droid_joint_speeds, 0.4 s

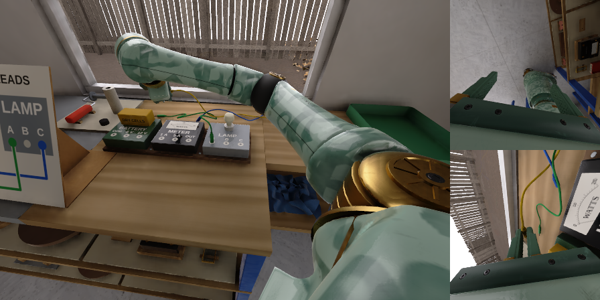R joints 106 45 -71 90 81 -128 27, 711 -386 138, 51 -57 -64, -53 38 -76, 10. L joints 169 53 -132 105 164 -115 79, 489 309 184, -7 0 -100, 0 -100 0, 110. Torso joints 129. Base. Head -52 41. Camera 223 -66 365, 47 -59 -65, -79 -62 0

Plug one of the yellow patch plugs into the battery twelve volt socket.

[0.06, -0.08, -0.13, 0.26, 0.00, -0.18, -0.29, 1.00, 0.00, 0.00, 0.00, 0.00, 0.00, 0.00, 0.00, 0.00, -0.001, 0.000, 0.000, 0.000, 0.00, 0.00]
